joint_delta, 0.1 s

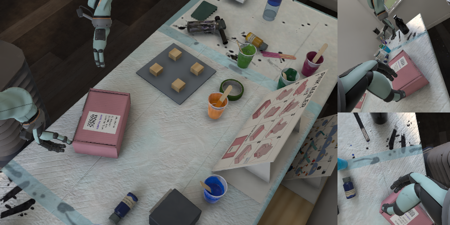R joints 107 61 -109 118 -121 59 54, 507 -156 188, 81 22 -55, -53 -15 -84, 40, tips 12 13 104, 18 66 105, 3 66 105. L joints 38 60 -24 116 107 -82 5, 448 186 192, 2 -5 -100, -41 91 -5, 36, tips 13 -15 104, 18 -63 105, 3 -64 105. Torso joints 247. Base. Camera 932 -523 1089, -17 54 -82, 93 36 5

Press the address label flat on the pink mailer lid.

done
